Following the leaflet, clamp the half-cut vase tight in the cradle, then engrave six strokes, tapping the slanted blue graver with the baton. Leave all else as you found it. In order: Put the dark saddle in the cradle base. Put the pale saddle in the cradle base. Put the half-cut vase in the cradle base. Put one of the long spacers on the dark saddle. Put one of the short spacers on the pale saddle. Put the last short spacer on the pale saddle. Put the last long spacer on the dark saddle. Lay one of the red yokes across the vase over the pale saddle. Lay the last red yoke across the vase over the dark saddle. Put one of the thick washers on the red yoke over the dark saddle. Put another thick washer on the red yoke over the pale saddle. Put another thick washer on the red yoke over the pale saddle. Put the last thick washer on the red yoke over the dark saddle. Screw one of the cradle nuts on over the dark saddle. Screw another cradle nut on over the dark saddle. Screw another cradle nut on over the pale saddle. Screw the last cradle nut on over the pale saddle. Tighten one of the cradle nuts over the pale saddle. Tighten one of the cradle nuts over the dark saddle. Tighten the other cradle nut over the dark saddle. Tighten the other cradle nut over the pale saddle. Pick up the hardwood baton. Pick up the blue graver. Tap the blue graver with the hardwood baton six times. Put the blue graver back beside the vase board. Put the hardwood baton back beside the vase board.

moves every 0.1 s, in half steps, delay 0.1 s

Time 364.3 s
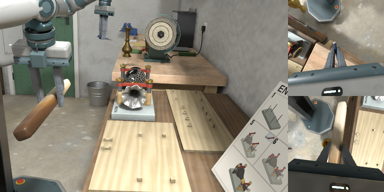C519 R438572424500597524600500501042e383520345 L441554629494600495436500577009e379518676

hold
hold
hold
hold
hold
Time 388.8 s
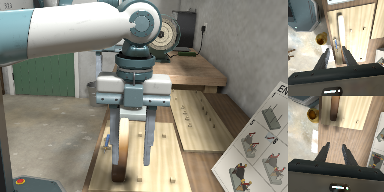C519 R495579367500600500600500502050e411522356 L475569449500599483600500501050e483510545

L498476514
hold
L499496504
hold
hold
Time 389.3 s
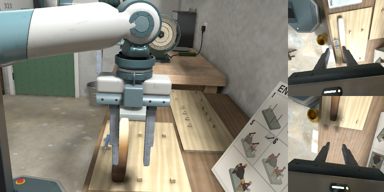C519 R495579367500600500600500502050e411522356 L475567450500599484600500501050e483508546

hold
hold
hold
hold
hold
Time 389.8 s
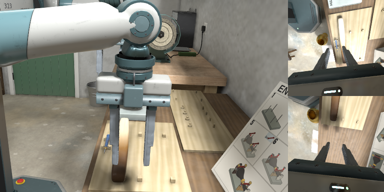C519 R495579367500600500600500502050e411522356 L475567450500599484600500501050e483508546

hold
hold
hold
hold
hold
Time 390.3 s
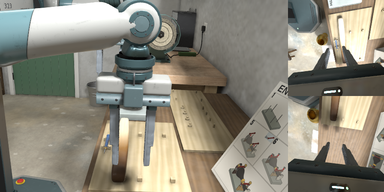C519 R495579367500600500600500502050e411522356 L475567450500599484600500501050e483508546

done
